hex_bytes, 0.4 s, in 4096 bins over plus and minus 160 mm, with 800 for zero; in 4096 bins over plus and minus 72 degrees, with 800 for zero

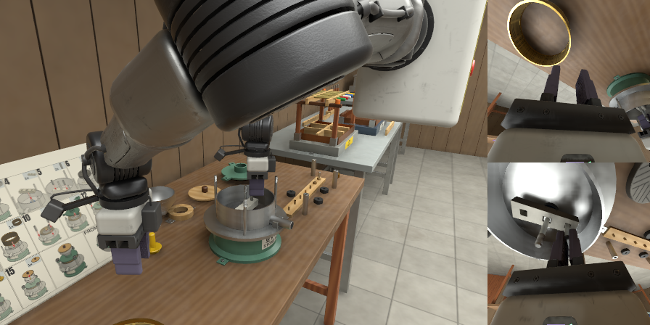R 37 363 794, 0 100 0, 0 0 100, 6. L -173 316 428, 0 100 0, 1 0 100, 30. Base. Camera 505, 0 34 94, 100 -1 0

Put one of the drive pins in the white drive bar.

80080185C800800800FFF800800800800800800AEC800800800
